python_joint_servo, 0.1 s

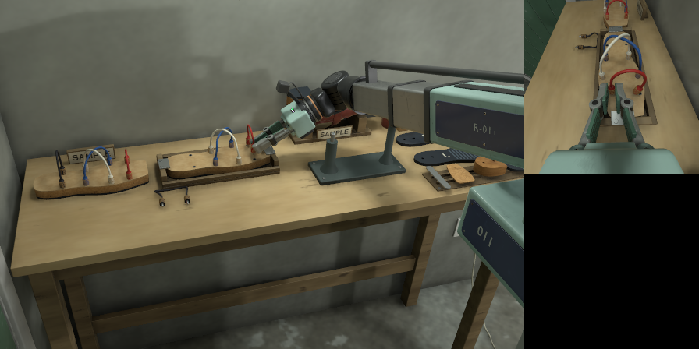R joints 82 72 93 120 62 -74 -102, 331 -634 66, 86 0 -52, 0 -100 0, 11. Torso joints 704. Camera 622 396 713, -23 -79 -57, -96 27 2
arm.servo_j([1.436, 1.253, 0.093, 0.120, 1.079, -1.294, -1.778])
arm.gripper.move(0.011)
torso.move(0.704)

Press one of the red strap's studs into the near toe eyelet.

arm.servo_j([1.434, 1.244, 0.090, 0.116, 1.080, -1.288, -1.785])
arm.gripper.move(0.005)
